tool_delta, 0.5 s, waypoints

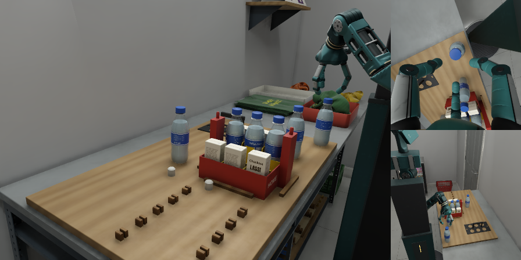R 468 191 1054, 8 99 14, 2 14 -99, 63, tips 0 -40 153, 34 20 153, -35 20 153. Base. Camera 434, 1 32 95, 100 -3 0

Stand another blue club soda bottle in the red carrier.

R523483513499502511500t500500500i500500500m500500500 B500500500
